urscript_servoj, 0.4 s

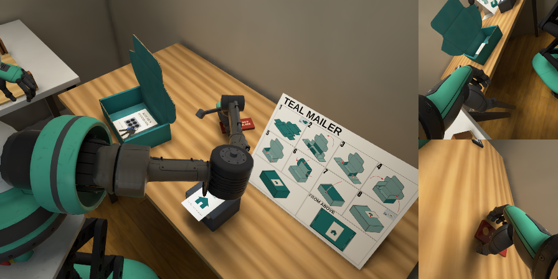R joints 40 78 -45 88 82 -39 -17, 539 -472 22, 7 -14 -99, 94 34 1, 75, tips 15 2 125, 21 92 125, 4 92 125, -13 92 122, -28 92 108. L joints 73 70 -64 102 113 -72 -55, 466 237 137, 0 -2 -100, -14 99 -2, 37, tips 15 -21 124, 21 -73 125, 4 -73 125, -13 -73 122, -28 -75 109. Torso joints 231. Base. Camera -321 -507 848, 68 8 -73, 11 -99 0
servoj([0.7011, 1.3567, -0.7798, 1.5349, 1.4239, -0.6846, -0.2986]) # right
rq_move(56) # right
set_thumb([0.015, 0.002, 0.125]) # right
set_index([0.021, 0.092, 0.125]) # right
set_middle([0.004, 0.092, 0.125]) # right
set_ring([-0.013, 0.092, 0.122]) # right
set_little([-0.028, 0.092, 0.108]) # right
servoj([1.2776, 1.2195, -1.1084, 1.7877, 1.9791, -1.2500, -0.9658]) # left
rq_move(155) # left
set_thumb([0.015, -0.021, 0.124]) # left
set_index([0.021, -0.073, 0.125]) # left
set_middle([0.004, -0.073, 0.125]) # left
set_ring([-0.013, -0.073, 0.122]) # left
set_little([-0.028, -0.075, 0.109]) # left
set_torso([0.231])
set_base([0.000, 0.000, 0.0000])

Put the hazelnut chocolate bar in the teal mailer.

servoj([0.7787, 1.3036, -0.7158, 1.3639, 1.6191, -0.8542, -0.4953]) # right
set_ring([-0.013, 0.093, 0.122]) # right
set_little([-0.028, 0.093, 0.108]) # right
servoj([1.2776, 1.2185, -1.1087, 1.7870, 1.9786, -1.2500, -0.9657]) # left
rq_move(156) # left
set_thumb([0.015, -0.020, 0.124]) # left
set_base([0.000, 0.000, 0.0002])
